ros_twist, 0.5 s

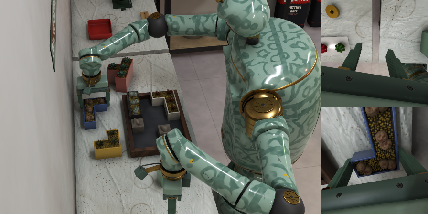R 632 -139 36, 1 -1 -100, 99 16 1, 90. L 346 417 172, 0 0 -100, -5 -100 0, 51. Base. Camera 374 1191 1191, 0 -75 -66, -100 -1 0

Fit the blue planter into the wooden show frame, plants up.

right_twist: {linear: {x: 0.000, y: 0.000, z: 0.005}, angular: {x: 0.00, y: 0.00, z: 0.00}}
right_gripper: {position: 0.076}
left_twist: {linear: {x: 0.000, y: 0.000, z: 0.000}, angular: {x: 0.00, y: 0.00, z: 0.00}}
left_gripper: {position: 0.051}
cmd_vel: {linear: {x: 0.000, y: 0.000}, angular: {z: 0.000}}
